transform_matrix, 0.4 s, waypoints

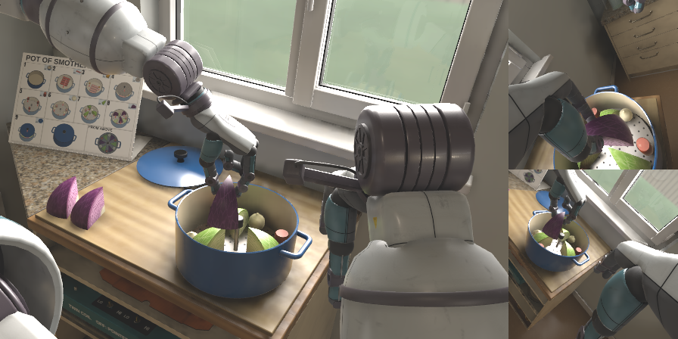R 450 -453 295, 0 0 -100, 92 39 0, 119, tips 21 -14 152, 30 130 154, 6 130 154. L 617 -182 224, -1 2 -100, -50 87 2, 9, tips 21 -36 153, 23 -77 155, 9 -55 79. Base. Camera -23 -551 672, 79 39 -48, 48 -87 9
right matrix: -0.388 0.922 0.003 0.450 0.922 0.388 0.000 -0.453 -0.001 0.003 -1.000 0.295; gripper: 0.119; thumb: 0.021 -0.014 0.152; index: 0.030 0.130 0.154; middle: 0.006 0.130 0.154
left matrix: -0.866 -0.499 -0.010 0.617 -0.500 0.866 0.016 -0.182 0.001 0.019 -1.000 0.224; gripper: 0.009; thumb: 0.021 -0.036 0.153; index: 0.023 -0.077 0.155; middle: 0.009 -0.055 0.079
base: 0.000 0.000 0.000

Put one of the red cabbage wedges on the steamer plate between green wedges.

right matrix: -0.388 0.922 0.005 0.450 0.922 0.388 0.003 -0.453 0.000 0.006 -1.000 0.295; middle: 0.006 0.130 0.155
left matrix: -0.843 -0.539 0.001 0.604 -0.539 0.843 0.006 -0.216 -0.004 0.004 -1.000 0.215; gripper: 0.000; thumb: 0.022 -0.051 0.149; index: 0.026 -0.062 0.150
